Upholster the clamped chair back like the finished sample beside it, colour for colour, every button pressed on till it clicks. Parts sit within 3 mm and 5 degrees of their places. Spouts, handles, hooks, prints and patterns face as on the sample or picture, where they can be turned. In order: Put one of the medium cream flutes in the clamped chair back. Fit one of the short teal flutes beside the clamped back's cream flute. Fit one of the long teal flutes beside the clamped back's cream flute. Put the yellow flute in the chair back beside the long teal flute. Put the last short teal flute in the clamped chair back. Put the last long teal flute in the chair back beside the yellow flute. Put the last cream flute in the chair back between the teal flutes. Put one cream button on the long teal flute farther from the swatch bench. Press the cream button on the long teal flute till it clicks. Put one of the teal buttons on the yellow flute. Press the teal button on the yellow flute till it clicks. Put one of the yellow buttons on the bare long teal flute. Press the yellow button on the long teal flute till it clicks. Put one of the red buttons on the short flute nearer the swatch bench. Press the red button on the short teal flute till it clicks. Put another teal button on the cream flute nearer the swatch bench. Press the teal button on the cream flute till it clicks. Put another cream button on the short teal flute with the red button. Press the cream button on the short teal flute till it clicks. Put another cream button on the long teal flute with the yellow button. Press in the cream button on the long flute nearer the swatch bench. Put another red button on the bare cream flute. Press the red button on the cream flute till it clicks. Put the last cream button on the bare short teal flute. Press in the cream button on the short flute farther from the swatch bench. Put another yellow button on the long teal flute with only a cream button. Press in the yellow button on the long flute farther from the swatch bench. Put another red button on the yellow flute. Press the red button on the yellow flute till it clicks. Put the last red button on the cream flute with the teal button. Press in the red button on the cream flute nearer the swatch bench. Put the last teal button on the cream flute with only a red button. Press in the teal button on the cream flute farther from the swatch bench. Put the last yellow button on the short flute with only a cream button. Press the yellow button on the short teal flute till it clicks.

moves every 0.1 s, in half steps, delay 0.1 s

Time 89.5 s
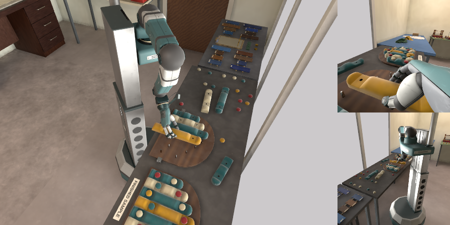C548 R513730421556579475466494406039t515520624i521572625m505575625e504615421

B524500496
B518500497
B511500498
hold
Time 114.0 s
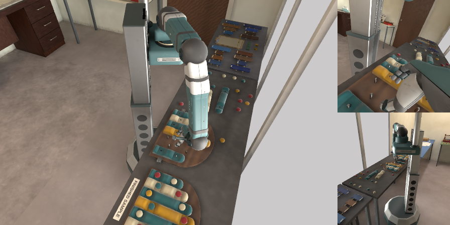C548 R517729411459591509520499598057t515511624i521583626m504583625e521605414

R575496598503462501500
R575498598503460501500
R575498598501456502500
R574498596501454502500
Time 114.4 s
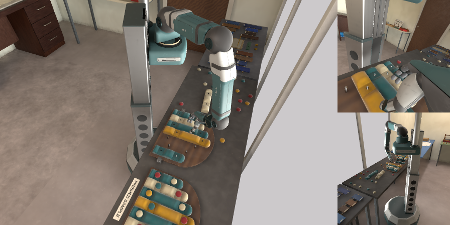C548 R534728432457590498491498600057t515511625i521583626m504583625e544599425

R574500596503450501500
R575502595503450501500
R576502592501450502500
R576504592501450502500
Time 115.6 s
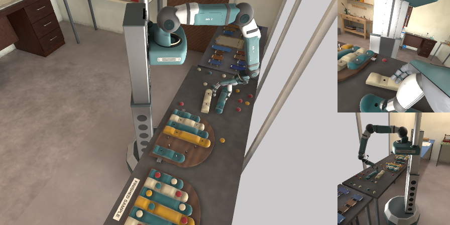C548 R584730494475588460411495545057t515511625i521583626m504583625e584607500

R535506545500486500500
R520504523
R509502508502498499500
hold
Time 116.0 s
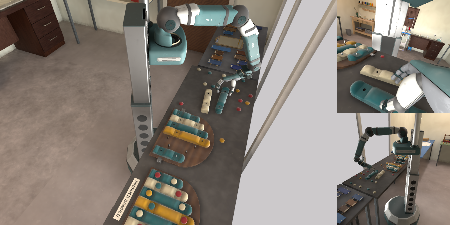C548 R591732503479588458407496537057t515511625i521583626m504583625e584613510

hold
R499500498500500500500
hold
R500504500
R502516499
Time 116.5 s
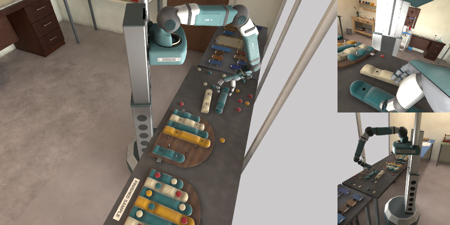C548 R591732503479588458407495537057t515511625i521583626m504583625e584613510

R501532497
R499544498
R500548500
R500542500
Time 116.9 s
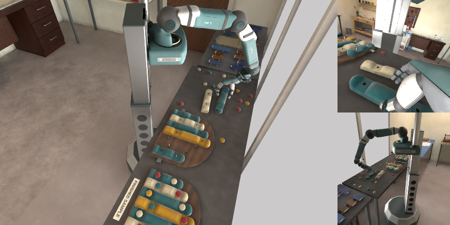C548 R591739502479588458407495537057t515511625i521583626m504583625e583620510

R500532500t500506500i500494500m500494500
R499518498t500512500i500488500m500488500
R500508500t500512500i500488500m500488500
Rt500503500i500499500m500499500
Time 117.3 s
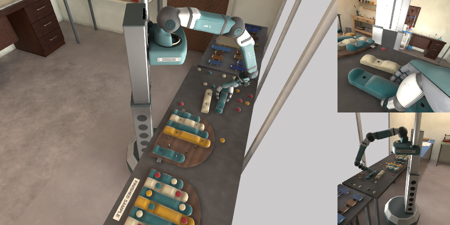C548 R591745502479588458407495537043t515517625i521575626m504575626e583627509

R500502500t500505499i500498499m500500499
Rt500513497i499494498m500497498
R499500498t501517496i499490498m500494498
hold
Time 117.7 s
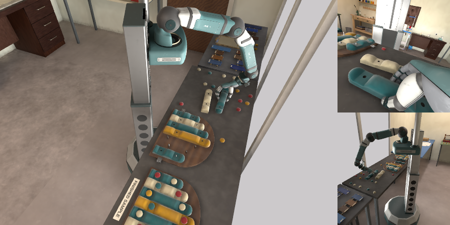C548 R591745502479588458407495537041t516519624i521574625m504575625e583627509

Rt501518497i500488498m500492499
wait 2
R500484500t500518496
R499462498499500498500
R499432494497506495500
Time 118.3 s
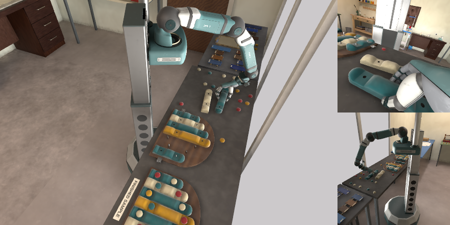C548 R591744502479588458407495537040t515519624i521573625m504574626e583626510

R494412485493512492500
R486420467485528486500
R477440451476542479500
R474454446473550476500
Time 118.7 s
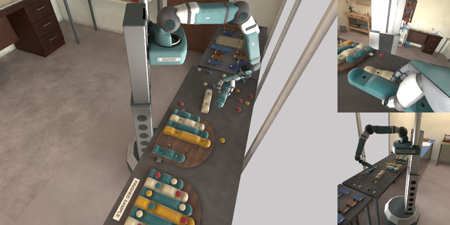C548 R590728499481587455412505546040t515519624i521573625m504574626e584605507

R473462449473552476500
R470470452474552475500
R470474455475554477500
R470478455476554479500
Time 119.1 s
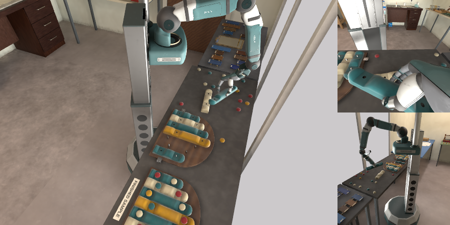C548 R583720487477581446438531572040t515519624i521573625m504574626e581589496

R471480457479554480500
R470482460479556480500
R470484464480556481500
R471486466482556480500
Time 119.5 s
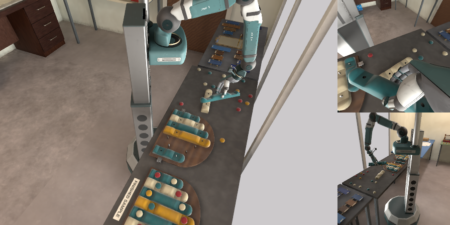C548 R576715477467576444479552583040t515519624i521573625m504574626e576578486

R471488466482556480500
R471488466483556482500
R472490468486558483500
R473492469486558483500
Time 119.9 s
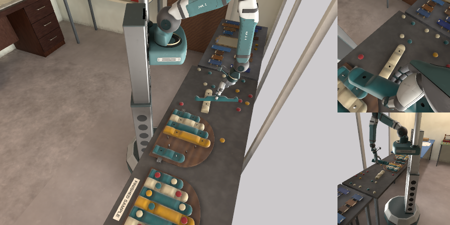C548 R569712470455575451522562575040t515519624i521573625m504574626e570570477

R474492471487558482500
R474494471487558482500
R474496471489558481500
R476498470489558481500
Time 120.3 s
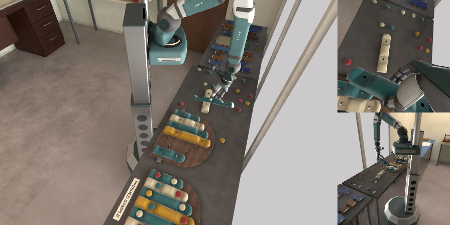C548 R563711463446577466559563550040t515519624i521573625m504574626e564565469

R476498470489558481500
R475500468492558482500
R474502467492558482500
R476502466494558481500
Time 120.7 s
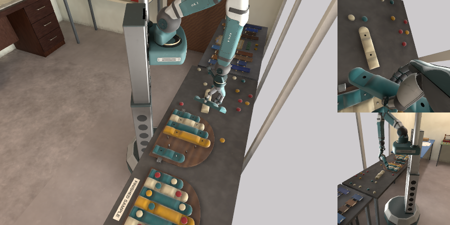C548 R558711457447583485582555513040t515519624i521573625m504574626e558563461

R475504464493558479500
R474506462493558479500
R471506461493558479500
R470508460494558478500
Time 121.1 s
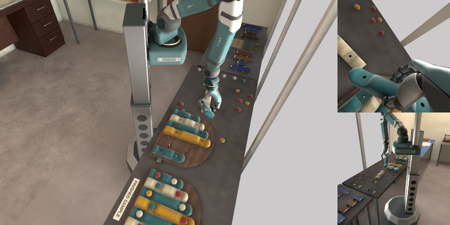C548 R553712451457590502586542472040t515519624i521573625m504574626e552564452

R470510460494558478500t502518496m501492497
R469512458494556478500
R466512457493556476500
R462514457493556476500
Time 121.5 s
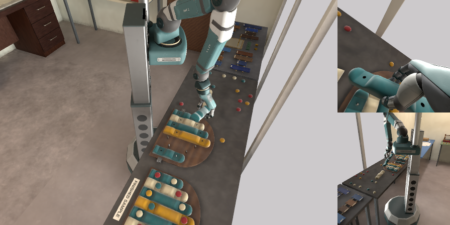C548 R548715443477596513571526435040t515519624i521573625m504574625e546569441

R461516456492556474500
R458518455492556474500
R455518454492556474500
R451522454490556474500
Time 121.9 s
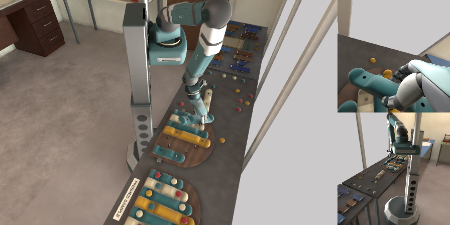C548 R541718433501599513540511409040t515519624i521573625m505574625e538578429

R447526456489554472500
R444530458489554472500
R442532459489554472500
R441534462487550473500
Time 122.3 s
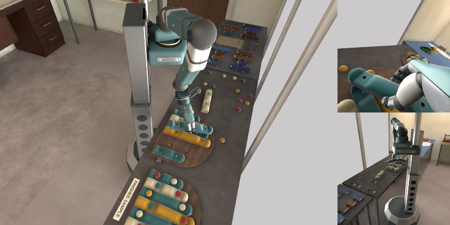C548 R531723423525597500500500400040t515519624i521573625m505574625e526592418

R446532466488544475500
R460526474492534482500
R472516484493520488500
R486508492495510496500
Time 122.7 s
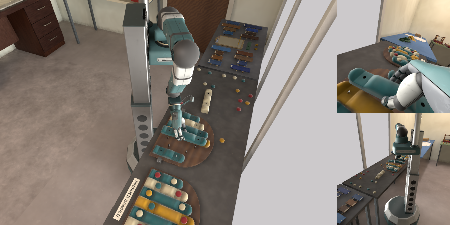C548 R521730415540590482467495406040t515519624i521573625m505574625e514607413

hold
R497500499
hold
hold
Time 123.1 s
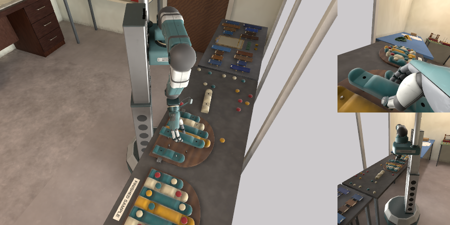C548 R519731414541589478463494407040t515519624i521573625m505574625e511609412

hold
R501510502
R501522502499500498500
R500522500
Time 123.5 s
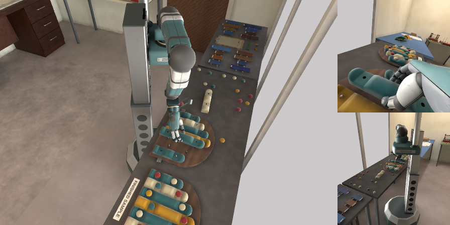C548 R519732414541589478463494407040t515519624i521573625m505574625e511610412

R500516500
R500514500
R500514500500500500500
R500512500
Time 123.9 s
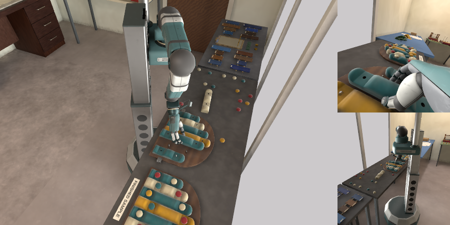C548 R519736414541588478463494407040t515519624i521573625m505574625e512615412

R500512500
hold
hold
hold
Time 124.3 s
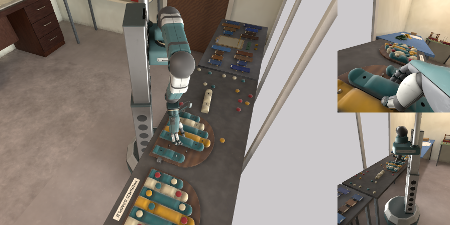C548 R520738414541588478463494407039t516519624i521573625m505574625e512617412

Rt500509498i500495499m500496499
R498500501t501500500i500499500m500499500
R498486501t500498500i500502500m500502500
R504470502500498500500t500496500i500504500m500504500
R526460508499488503500t500492500i500509500m500509500
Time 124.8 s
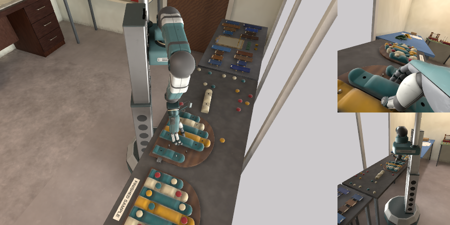C548 R519737414541588478463494407043t516517624i521574625m505575625e512616412

R552460519500476504500t499493500m500506500
R584470535501462509500t499496500
R608484551502450511500
R611492565502446511500
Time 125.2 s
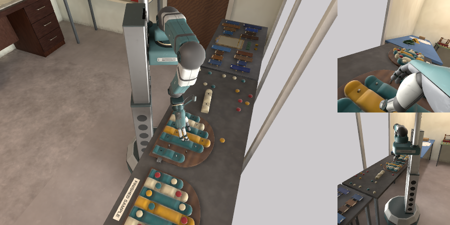C548 R530729419541590485480493402057t515511624i521583625m504583625e523607415

R607496577502444511500
R599498588499444510500
R591498598499444510500
R581500608499442510500
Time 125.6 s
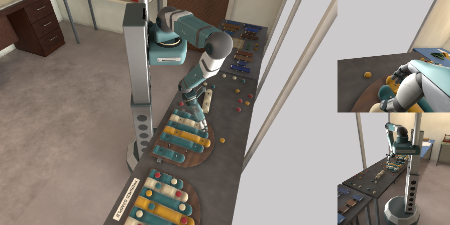C548 R552728435535594501521493403057t515511624i521583625m504582625e548604427

R569502617498442508500
R553504624497442506500
R540506629495442507500
R525506633495440507500
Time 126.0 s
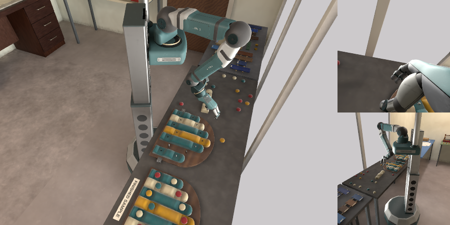C548 R566728459525596512560494420057t515511624i521583625m504582625e569604449

R511508632495440507500
R498510626495442507500
R488512613494446506500
R486510584496460505500
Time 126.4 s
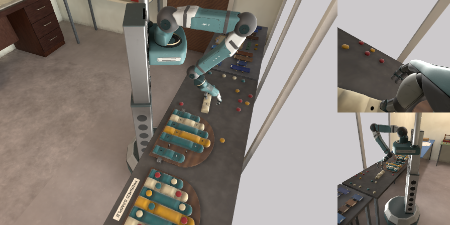C548 R568730486513598515589496454057t515511624i521583625m504582625e582607477

R489508553499476503500
R494504526500488500500
hold
hold
